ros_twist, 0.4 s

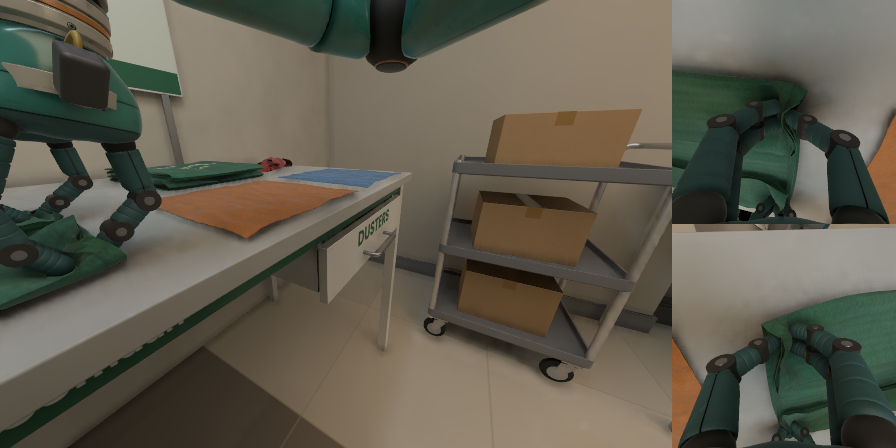R 418 27 819, -7 16 -98, -41 89 18, 9, tips 0 -13 144, 12 13 146, -12 13 146. L 595 108 818, -8 16 -98, 42 -89 -18, 3, tips 0 10 143, 12 -11 145, -12 -10 145. Base. Head -34 20. Camera 166 -52 900, 78 -53 -34, -56 -83 0

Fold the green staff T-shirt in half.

right_twist: {linear: {x: -0.003, y: 0.008, z: 0.000}, angular: {x: 0.12, y: 0.05, z: 0.00}}
right_gripper: {position: 0.000}
right_thumb: {thumb_x: 0.000, thumb_y: 0.038, thumb_z: -0.021}
right_index: {index_x: 0.000, index_y: -0.032, index_z: -0.014}
right_middle: {middle_x: 0.000, middle_y: -0.031, middle_z: -0.014}
left_twist: {linear: {x: -0.004, y: 0.009, z: -0.002}, angular: {x: 0.11, y: 0.04, z: 0.00}}
left_gripper: {position: 0.000}
left_thumb: {thumb_x: 0.000, thumb_y: -0.040, thumb_z: -0.023}
left_index: {index_x: 0.000, index_y: 0.034, index_z: -0.014}
left_middle: {middle_x: 0.000, middle_y: 0.032, middle_z: -0.014}
cmd_vel: {linear: {x: 0.000, y: 0.000}, angular: {z: 0.000}}
head: {pan: 0.00, tilt: 0.00}
